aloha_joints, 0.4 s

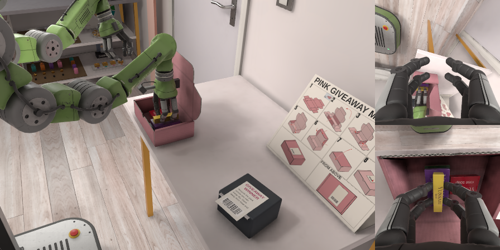R joints -27 19 35 51 130 134 69, 539 41 797, 0 0 -100, 2 100 0, 18, tips 19 -15 147, 18 19 146, -18 17 146, -18 -17 146. L joints 37 -3 65 55 88 -152 -122, 498 394 891, 25 -29 -92, 92 37 13, 31, tips 18 24 146, 18 -23 147, -18 -24 146, -18 24 146. Torso joints 642. Base. Camera 179 -847 1434, 37 73 -58, 90 -44 2
[0.646, -0.048, 1.143, 0.958, 1.531, -2.645, -2.134, 0.25, 0.018, 0.024, 0.146, 0.018, -0.023, 0.147, -0.018, -0.024, 0.146, -0.018, 0.024, 0.146, -0.478, 0.331, 0.618, 0.898, 2.275, 2.338, 1.203, 0.14, 0.019, -0.015, 0.147, 0.018, 0.019, 0.146, -0.018, 0.017, 0.146, -0.018, -0.017, 0.146, 0.642, 0.000, 0.000, 0.000]

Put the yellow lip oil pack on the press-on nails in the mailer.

[0.647, -0.050, 1.146, 0.957, 1.533, -2.647, -2.132, 0.25, 0.018, 0.023, 0.147, 0.018, -0.024, 0.147, -0.018, -0.025, 0.146, -0.018, 0.024, 0.146, -0.477, 0.326, 0.620, 0.901, 2.276, 2.337, 1.201, 0.24, 0.019, -0.022, 0.147, 0.018, 0.024, 0.147, -0.018, 0.023, 0.146, -0.018, -0.022, 0.146, 0.642, 0.000, 0.000, 0.000]
